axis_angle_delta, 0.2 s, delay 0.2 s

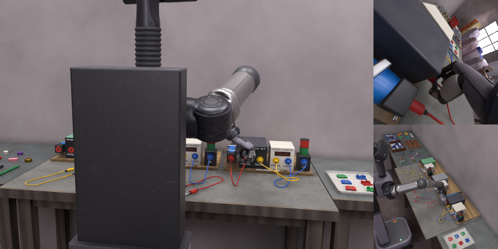R 556 -257 42, 0 0 -100, -11 -99 0, 0, tips 12 34 89, 15 46 93, 6 38 52, -8 36 47. Base. Camera -897 -241 469, 97 14 -19, 15 -99 1

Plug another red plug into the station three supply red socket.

position: 0.0 -0.2 0.1; rotation: 0.06 -0.66 0.75 0.6; thumb: 0.4 1.3 -0.7; index: 0.4 -1.7 -1.3; middle: 0.0 0.0 0.0; ring: 0.0 0.0 0.0
base: 0.0 0.0 0.0
